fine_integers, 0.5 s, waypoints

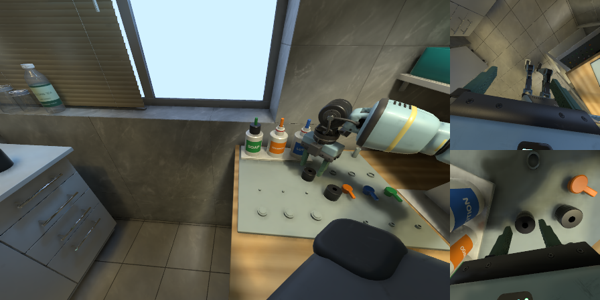R 395 -542 64, 0 0 -100, -100 1 0, 56. L 362 236 351, 0 0 -100, 0 -100 0, 110. Base. Head -33 36. Camera 209 -47 457, 68 -44 -59, -54 -84 0
39456,-54177,6398,22097,-22313,-47,5577,36244,23571,35055,31413,19,12,11000,0,0,0,-5742,6366

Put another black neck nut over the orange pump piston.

39433,-54128,3601,22103,-22325,-38,5577,36245,23575,35054,31412,21,10,11000,9,-6,0,-5736,6365
